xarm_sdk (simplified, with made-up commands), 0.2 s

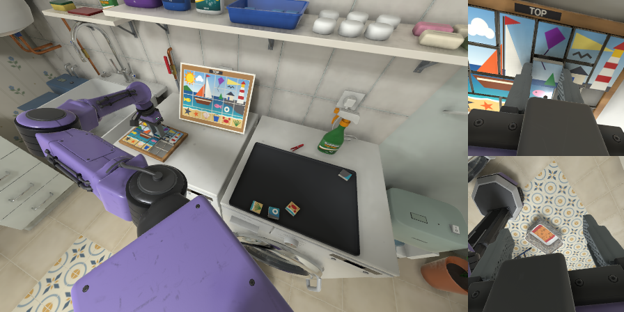R 258 -561 464, 0 0 -100, 0 -100 0, 94. L 184 742 41, 0 0 -100, 42 -91 0, 37. Base. Head 50 52. Camera 98 58 608, 39 47 -79, 77 -64 0
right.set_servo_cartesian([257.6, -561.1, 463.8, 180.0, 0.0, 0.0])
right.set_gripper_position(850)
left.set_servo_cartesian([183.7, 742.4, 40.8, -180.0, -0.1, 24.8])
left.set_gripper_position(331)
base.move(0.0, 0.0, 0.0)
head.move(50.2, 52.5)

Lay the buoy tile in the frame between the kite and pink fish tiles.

right.set_servo_cartesian([257.7, -561.3, 463.8, 180.0, 0.0, 0.0])
left.set_servo_cartesian([183.8, 742.5, 34.7, -180.0, -0.1, 24.8])
left.set_gripper_position(0)
head.move(50.1, 52.4)
